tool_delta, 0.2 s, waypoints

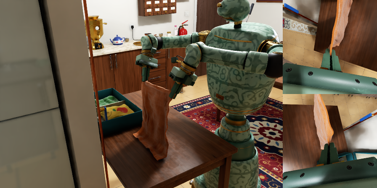R 0 422 1208, -13 81 -57, -80 -42 -42, 4. L 117 424 988, -46 89 0, 81 42 42, 3. Base. Camera 1520, -2 38 92, 100 5 0

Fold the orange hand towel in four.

R497470504503500500496 L499530504497500500497 B500500500
